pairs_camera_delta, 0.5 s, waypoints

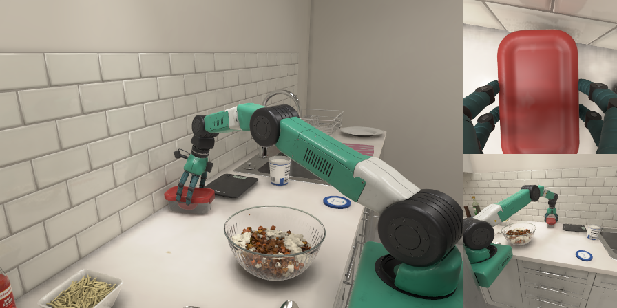R -145 138 1158, -25 91 34, 28 -27 92, 92, tips 19 -55 147, 18 52 147, -18 53 147, -18 -55 147. Camera 518, -2 -96 -28

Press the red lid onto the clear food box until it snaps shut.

position x=+0 y=+1 z=+0 rotation rx=-0.1 ry=+0.0 rz=+0.1 grip=+19 thumb thumb_x=+0 thumb_y=-8 thumb_z=-1 index index_x=+0 index_y=+10 index_z=+0 middle middle_x=+0 middle_y=+10 middle_z=+0 ring ring_x=+0 ring_y=-8 ring_z=+0
